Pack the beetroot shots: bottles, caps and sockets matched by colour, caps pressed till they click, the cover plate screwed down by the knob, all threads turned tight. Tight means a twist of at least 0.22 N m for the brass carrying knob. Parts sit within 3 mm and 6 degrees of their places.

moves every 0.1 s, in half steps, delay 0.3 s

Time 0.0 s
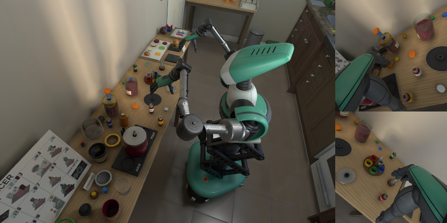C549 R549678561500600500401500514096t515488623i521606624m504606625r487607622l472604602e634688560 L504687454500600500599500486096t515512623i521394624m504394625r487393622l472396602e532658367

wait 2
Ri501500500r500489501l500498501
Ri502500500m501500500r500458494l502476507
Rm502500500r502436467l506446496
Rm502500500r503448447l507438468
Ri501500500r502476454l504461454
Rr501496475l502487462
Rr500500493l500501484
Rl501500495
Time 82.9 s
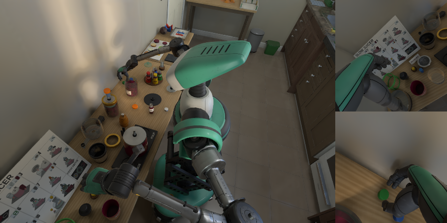C549 R427738542500600500408500540036t515521624i524572625m506573625r490540566l479539560e526655525 L459661306500600500592500460096t515512623i521394624m504394625r487393622l472396602e556641274

R499532502
R500528500
R502518501
hold
hold
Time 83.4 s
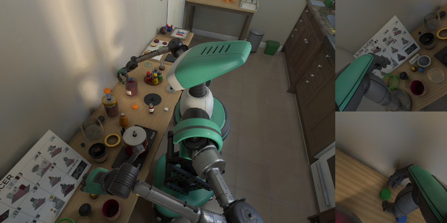C549 R426742543500600500408500540036t515521624i524572625m506573625r490540566l479539560e524656525 L459661306500600500592500460096t515512623i521394624m504394625r487393622l472396602e556641274

Rt500502500i500498500m500498500
Rt500507500i500492500m500493500
Rt500511500i500489500m500489500
Rt500510500i500488500m500489500
Rt500502501i500497500m500495501
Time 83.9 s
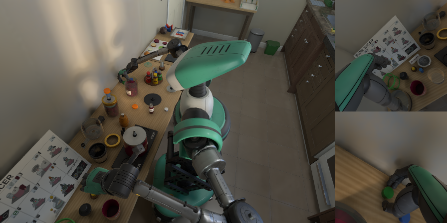C549 R427744543500600500408500540034t515522624i524571625m506572625r490540566l479539560e523656524 L459661306500600500592500460096t515512623i521394624m504394625r487393622l472396602e556641274

Rt501503499i499499499m500502500r500500499l500500499
Rt502509497i499499498m500501498r500500497l500500498
R500500500t502512496i499497498m500499498l501500497
R500496500t502510497i499495498r500500497
R500480500t501510498i499492498m499494498r500500497l501501497
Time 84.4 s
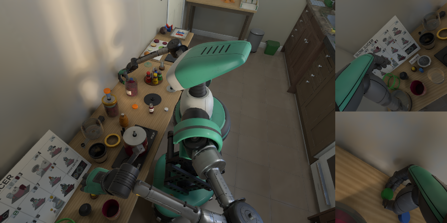C549 R427744543500600500408500540024t514526625i524565626m506565626r490540566l479539559e523656524 L459661306500600500592500460096t515512623i521394624m504394625r487393622l472396602e556641274

R502462501r500500497
R512448503499504502500r500500497l500500498
R530444506500506500500i499493499r500500497l500500498
R556446512500512500500
R577450519500516500500t501511497m501496499r500501497l500501498
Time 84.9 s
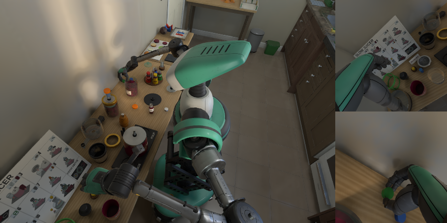C549 R427739543500600500408500540022t515527624i524565625m506565624r490540561l479540555e525656525 L459661306500600500592500460096t515512623i521394624m504394625r487393622l472396602e556641274

R590452522500518500500
R593450521498520499500
R595450522498520499500r499501499l500501499
R595450522501520498500
R595450522501520498500e588520476
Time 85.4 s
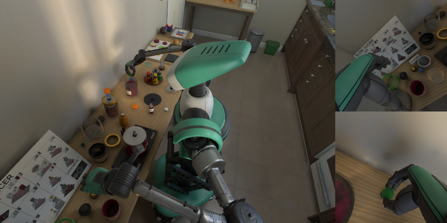C549 R444726547499600500414499552022t515528624i524564626m507565625r491541557l479540552e546657527 L459661306500600500592500460096t515512623i521394624m504394625r487393622l472396602e556641274

R595452522498520499500r500502499l500501499e586520470
R596454524498520499500e581518466
R596460524499520497500e575512464
R599480523499520497500e571512460
R599504523499520497500e568512455
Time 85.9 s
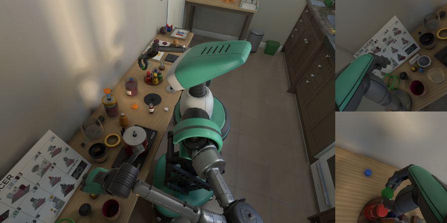C549 R469713553499600500425499566022t515528624i524564626m507565625r490542556l478542551e570661522 L459661306500600500592500460096t515512623i521394624m504394625r487393622l472396602e556641274

R587528520500518500500
R567542515500514500500
R546544510498510499500
R526538506
R512524503501502498500
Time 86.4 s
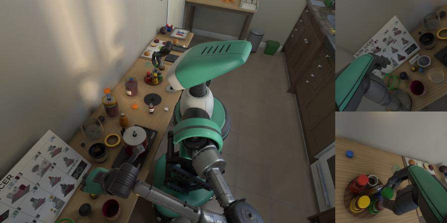C549 R493713558499600500438499578022t515528624i524564626m507565625r490543556l478542551e588665511 L459661306500600500592500460096t515512623i521394624m504394625r487393622l472396602e556640274

hold
hold
hold
hold
R498504504
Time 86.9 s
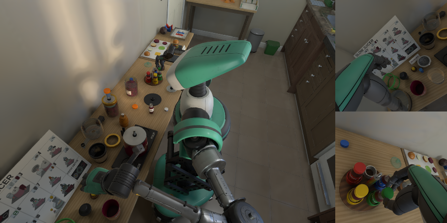C549 R498719559500600500440500580022t515528624i524564626m507565625r490543556l478542551e592665508 L459661306500600500592500460096t515512623i521394624m504394625r487393622l472396602e556640274

R498508506
R498512504
R499512502e500508500
R500512500
R501512498
R500512500
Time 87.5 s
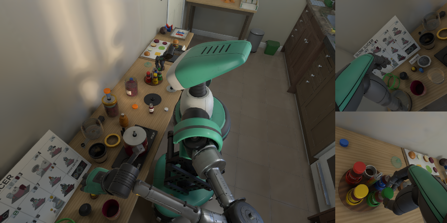C549 R498721560500600500440500580022t515528624i524564626m507565625r490543556l478542551e592665508 L459661306500600500592500460096t515512623i521394624m504394625r487393622l472396602e556640274

R500510500
R500506500
hold
hold
hold
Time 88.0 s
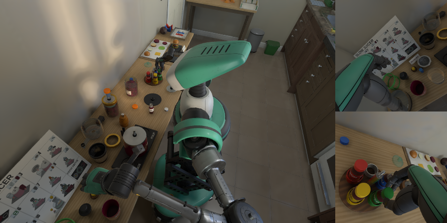C549 R498724560500600500440500580022t515528624i524564626m507565625r490543556l478542551e591666508 L459661306500600500592500460096t515512623i521394624m504394625r487393622l472396602e556641274

Rt501506499i499496499m500498500
Rt501500500i500499500m500499500
Rt500499500i500501500m500501500
Rt500499500i500502500m500502500
Rt500498500i500503500m500503500
Rt500497500i500503500m500503500
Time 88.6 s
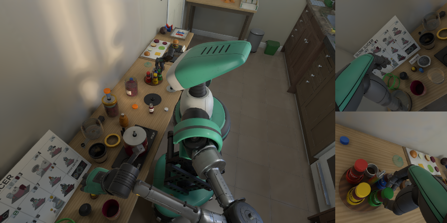C549 R498724560500600500440500580024t515526624i524565626m507565625r490543556l478542551e591666508 L459661306500600500592500460096t515512623i521394624m504394625r487393622l472396602e556641274

Rt500494500i500507500m500506500r500499504l500498503
Rt500496500l500499503
Rr500498507l501498506
Rl500500504
Rr500500503
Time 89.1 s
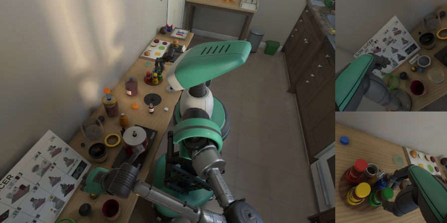C549 R498724560500600500440500580034t515522624i524571626m507570625r490542558l478541552e591666508 L459661306500600500592500460096t515512623i521394624m504394625r487393622l472396602e556641274

Rr500500502l500500502
R498490499r500500502
R498470499
R486452498t500497500i500503499m500504500r500500502l501500501
R462442497r500499501e476496521
R433448494l500499501e452500537
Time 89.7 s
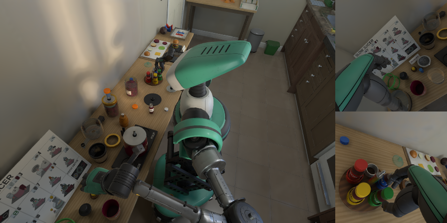C549 R498724560500600500440500580038t515520624i524574626m507573625r490541564l478540558e591666508 L459661306500600500592500460096t515512623i521394624m504394625r487393622l472396602e556641274

R408462492l500499501
R393486491
R388512489
R392532488
R399546489
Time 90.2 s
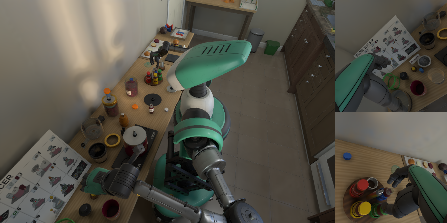C549 R485712559500600500440500580044t515518624i524577625m507577625r490540566l478539559e583664515 L459661306500600500592500460096t515512623i521394624m504394625r487393622l472396602e556640274

R405560489
R411570491
R419572493
R427566494
R443556496
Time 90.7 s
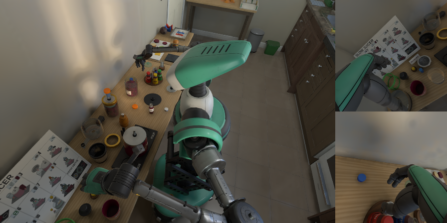C549 R458720556500600500440500580044t515518624i524577625m507577625r490540566l478539559e557658526 L459661306500600500592500460096t515512623i521394624m504394625r487393622l472396602e556640274

R460546497
R479532498
R492514499
hold
hold
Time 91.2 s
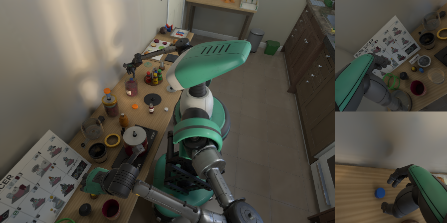C549 R440736554500600500440500580044t515518624i524577625m507577625r490540566l478539559e535656527 L459661306500600500592500460096t515512623i521394624m504394625r487393622l472396602e556640274

R501512503t500503500i500498500m500497500
R500526504i499499500m499499500
R501534503t501507499i499497500m499497499r500501498l501500499
R500530500t500501500i500497500m500498500r500501500l501500500
R500518500t500503500i500499500m500498500
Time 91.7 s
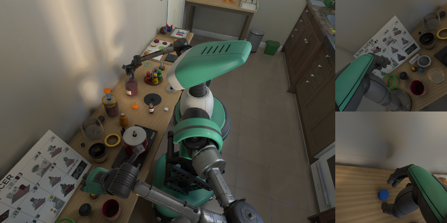C549 R439739554500600500440500580042t515519624i524576625m507575625r490540566l478539559e532656526 L459661306500600500592500460096t515512623i521394624m504394625r487393622l472396602e556640274

Rt500498501i500499501r500500501l500500501
Rt500502500i500499500
Ri500498500m500498500
Rt500508500i500493500m500492500
Rt500511500i500489500m500489500
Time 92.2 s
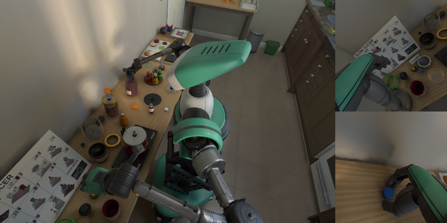C549 R439744555500600500440500580036t515522624i524574625m506573625r490541566l479539560e530657526 L459661306500600500592500460096t515512623i521394624m504394625r487393622l472396602e556640274

Rt500511500i500488500m500488500
Rt500503500i500496500m500498500
Rt501505498i499500499m500500499r500500499l500500499
Rt501511496i499499498m500499498r500500497l500500497
Rt502512496i499497498m500497498l501500497
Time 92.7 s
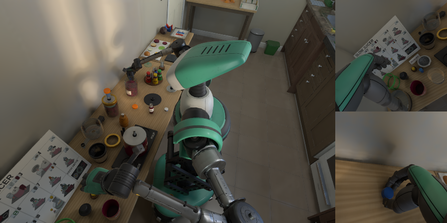C549 R439744555499600500440500580022t515527625i524565626m506564626r490540566l479539560e530657526 L459661306500600500592500460096t515512623i521394624m504394625r487393622l472396602e556640274

R500496500t501510497i499495498m500496498r500500497
R500480500t501510498i499492499m500493498r500500497l501501497
R502462501
R511448505500502500500m500494498r500500497
R527444509498506499500i499494498r500500497l500500498
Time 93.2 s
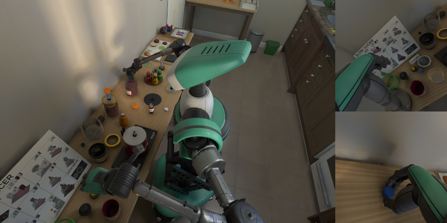C549 R439744555500600500440500580022t515530624i524567625m506566625r490540563l479539557e530657526 L459661306500600500592500460096t515512623i521394624m504394625r487393622l472396602e556640274

R550442516498510499500
R571446523500514500500r500501497l500500498
R584446528500518500500e588510495
R587446529500518500500e585518492
R587446529500518500500t501512497m500496499r499501499l500501499e583520487
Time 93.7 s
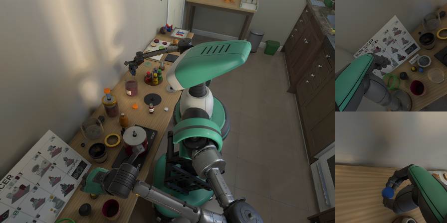C549 R447730557500600500445500583021t515529624i524566625m506565625r491540559l479540553e540656527 L459661306500600500592500460096t515512623i521394624m504394625r487393622l472396602e556640274

R587448529501518498500e579518483
R589452530499518497500
R591464531498518499500r500501499l500501499
R584488528500518500500
R573514523500514500500
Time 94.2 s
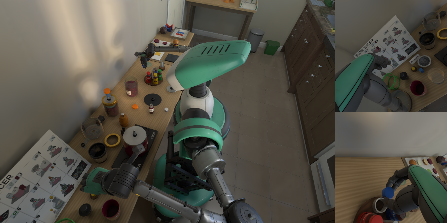C549 R469717565499600500459499591022t515529624i524566625m506565625r490542557l478541552e562660525 L459661306500600500592500460096t515512623i521394624m504394625r487393622l472396602e556641274

R550528516501510498500e529508486
R530530510501506498500e516510492
R513520505 Le502496501
hold
hold
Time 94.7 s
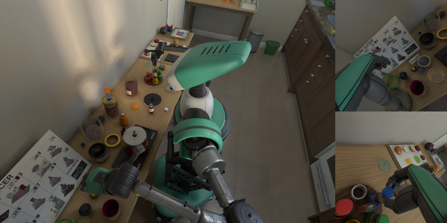C549 R488717570500600500471500596022t515529624i524566625m506565625r490542556l478542551e576662519 L459661306500600500592500460096t515512623i521394624m504394625r487393622l472396602e556641274

hold
R499504497
R500510496
R501514498
R503514499
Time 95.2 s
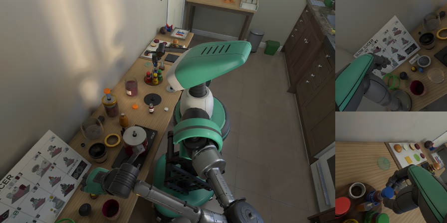C549 R489719571500600500471500596022t515529624i524566625m506565625r490542556l478542551e577662519 L459661306500600500592500460096t515512623i521394624m504394625r487393622l472396602e556640274

R500514500
R500514500
R500514500
R500512500e499508497
R500506500
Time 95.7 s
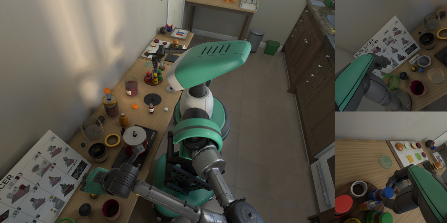C549 R489723570500600500471500596022t515529624i524566625m506565625r490542556l478542551e577662519 L459661306500600500592500460096t515512623i521394624m504394625r487393622l472396602e556640274

hold
hold
hold
Rt500509497i500496499
Rt500503500i500499500m500499500
Rt500499500i500501500m500501500
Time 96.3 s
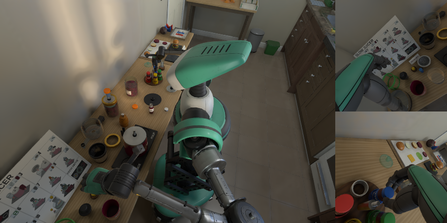C549 R489725570500600500471500596021t515529624i524566625m506565625r490542556l478542551e577663519 L459661306500600500592500460096t515512623i521394624m504394625r487393622l472396602e557640274

Rt500499500
Rt500498500i500502500m500502500
Rt500498500i500503500m500503500
Rt500494500i500506500m500506500r500499502l500499501
Rt500494500m500506500r500497503
Ri500503500r500498506l501498505
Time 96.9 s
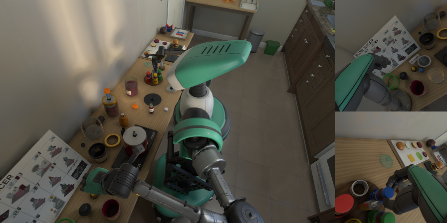C549 R489725570500600500471500596025t515527625i524568625m506567625r490542556l478542551e577663519 L459661306500600500592500460096t515512623i521394624m504394625r487393622l472396602e557640274

Rr500499504l501499503
R500496500r500500503l500500504
R500480500r500500502l500499504
R499462497t500498500i500501500m500501500r500500502
R499454487500490500500r500500502l501499503
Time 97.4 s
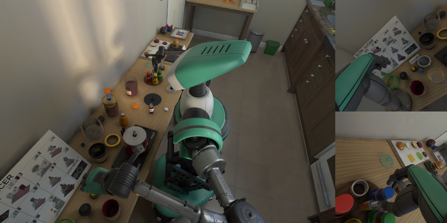C549 R489725570500600500471500596037t515521625i524573625m506573626r490540561l479540555e577663519 L459661306500600500592500460096t515512623i521394624m504394625r487393622l472396602e557640274

R500454474500480500500t500499500r500500502
R500458463500470500500r500500502
R499462454498466499500r500500502e528508484
R497466449497462501500e529510482
R497468449499460502500
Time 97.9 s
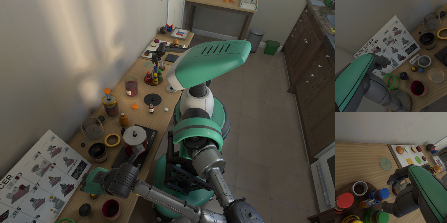C549 R489716568500600501465499594040t515519625i524574625m506574626r490540564l479539559e579662518 L459661306500600500592500460096t515512623i521394624m504394625r487393622l472396602e557640274

R497476449500460500500
R499484450498462499500
R499494450498462499500
R496500451499462502500
R499504450499460502500e518506483
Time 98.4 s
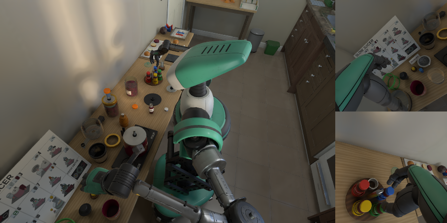C549 R488708555500600500436499577040t515519625i524574625m506574626r490540566l479539559e587663513 L459661306500600500592500460096t515512623i521394624m504394625r487393622l472396602e557640274

R499506450498460499500e514512486
R499506450498462499500
R498504452500462500500
R499504450500462500500
R499504450498460499500
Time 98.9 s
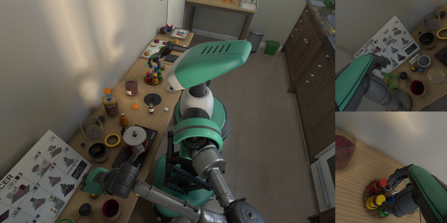C549 R488708542500600500413500550040t515519625i524574625m506574626r490540566l479539559e591664509 L459661306500600500592500460096t515512623i521394624m504394625r487393622l472396602e556640274

R499506450497460501500
R499506450499462502500e500510496
R499506450500462500500e499514497
R499506450498462499500
R496506451498460499500
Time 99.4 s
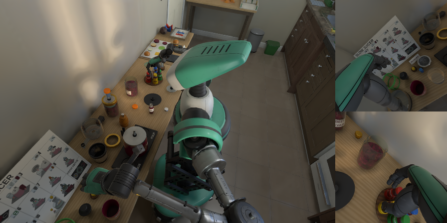C549 R487709528500600500401500513040t515519625i524574625m506574626r490540566l479539559e594664507 L459661306500600500592500460096t515512623i521394624m504394625r487393622l472396602e556640274

R498506452500460500500
R499506450500462500500
R499506450498462499500
R497508449498462499500e486506514
R499508450500462500500e483510510
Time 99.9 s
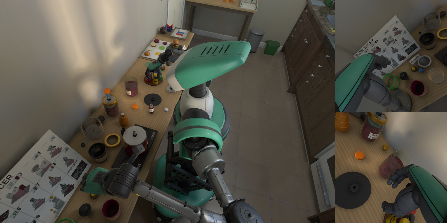C549 R487711516500600500402500481040t515519625i524574625m506574626r490540566l479539559e592665508 L459661306500600500592500460096t515512623i521394624m504394625r487393622l472396602e556641274

R499506450499462502500
R499506450497460501500
R499508450498460499500
R499508450500462500500
R499508450500462500500
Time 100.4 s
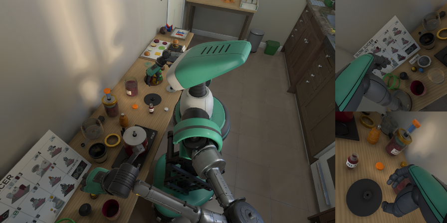C549 R487713502500600500416500446040t515519625i524574625m506574626r490540566l479539559e588666511 L459661306500600500592500460096t515512623i521394624m504394625r487393622l472396602e556640274

R499508450500462500500e470500520
R499508450500460500500e460500523
R499508450498460499500e460494525
R497508449498462499500e455492525
R498508452500462500500e451490523
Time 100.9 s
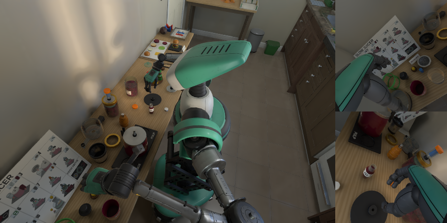C549 R486715490500600500437500422040t515519625i524574625m506574626r490540566l479539559e582665515 L459661306500600500592500460096t515512623i521394624m504394625r487393622l472396602e557640274

R499508450500462500500e450492523
R498508452500462500500
R499510454498466499500
R499508461498470499500
R500510470500476500500
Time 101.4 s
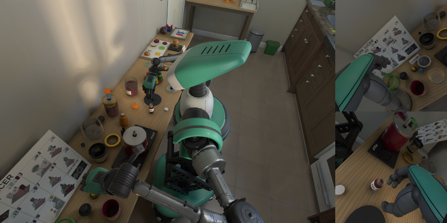C549 R486717477500600500468500405040t515519625i524574625m506574626r490540566l479539559e570663522 L459661306500600500592500460096t515512623i521394624m504394625r487393622l472396602e557640274

R500514478499482502500
R503510488
R502504496
R500500500500500500500
hold
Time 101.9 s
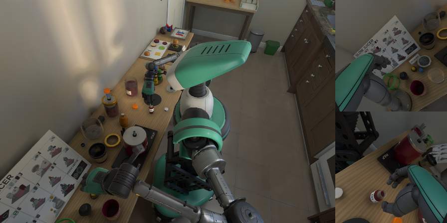C549 R485721467500600500494500400040t515519625i524574625m506574626r490540566l479539559e558660526 L459661306500600500592500460096t515512623i521394624m504394625r487393622l472396602e557640274

hold
R499508502
R499518502t500503500i500497500m500497500
R499524502i500499500m500498500
R500524500t501509499i499496500m500496499r500500499l500500499
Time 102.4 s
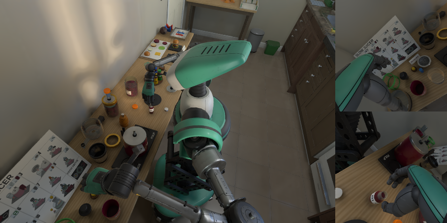C549 R486721467500600500494500400040t515519625i524574625m506574626r490540566l479539559e558660526 L459661306500600500592500460096t515512623i521394624m504394625r487393622l472396602e557640274

R500522500t500501500i500499500m500499500r500501500l500500501
R500520500t500506499i499496500m500496499r500500499l500500499
Rt500498500i500499500m500499500r500500501l500500501
Rt500499500i500499500
hold
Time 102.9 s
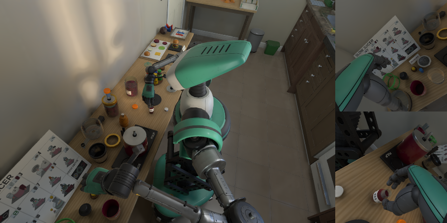C549 R485726467501600500494500400031t515525624i523571625m506571625r490540565l479539559e556659526 L459661306500600500592500460096t515512623i521394624m504394625r487393622l472396602e557640274

R500500500t500505500i500494500m500495500
Rt500511500i500489500m500489500
Rt500511500i500488500m500489500
Rt500502500i500498500m500499500
Rt501506498i499498499m500499499r500500498l500500498
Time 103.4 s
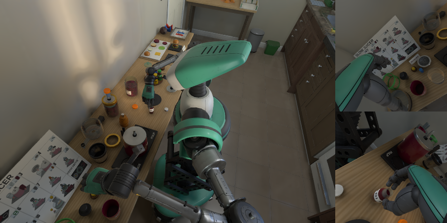C549 R485728467500600500494500400026t515527624i524567626m506567625r490540566l479539560e556659526 L459661306500600500592500460096t515512623i521394624m504394625r487393622l472396602e557640274

Rt501513495i499495497m500497497r500500497l501500497
Rt502516495i499492497m499494497
Rt501513495r500500497l501501497
R500488500t501514495i498490497m499492497r500500497
R500470500l500500498
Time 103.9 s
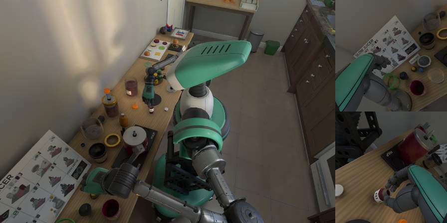C549 R485728467500600500494500400015t515533624i524563625m506562625r490540564l479539558e556659526 L459661306500600500592500460096t515512623i521394624m504394625r487393622l472396602e557640274

R500452500r500500497l500500498
R500438500e510508496
R501436498r500500497l500501498e508508497
R498446499e507508499
R500464500r500501498l500501498
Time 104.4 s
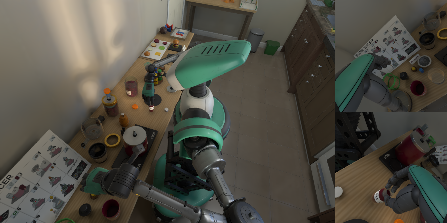C549 R485721467500600500494500400014t515533623i524562625m505561624r490540560l479540554e557659526 L459661306500600500592500460096t515512623i521394624m504394625r487393622l472396602e557640274

hold
hold
Rr499501499l500501499
hold
B500498499
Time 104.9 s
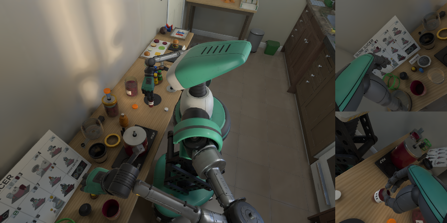C549 R485711467500600500494500400014t515533623i523562625m505561624r491541557l479541552e559661525 L459661306500600500592500460096t515512623i521394624m504394625r487393622l472396602e556640274

Rr500502499 B499493496
B498485492
B497477488
R501500507 B497469485
B496462481
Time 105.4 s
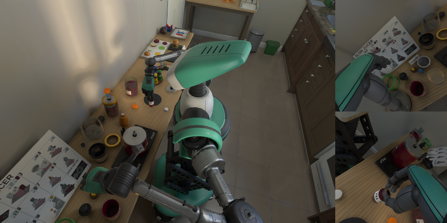C549 R486711469500600500493500400014t515533623i523562625m505561624r490542556l478542551e560661526 L458661308500600500591500460096t515512623i521394624m504394625r487393622l472396602e556640275

B494456478
B493452476
B493448474
B493446473
B493445472
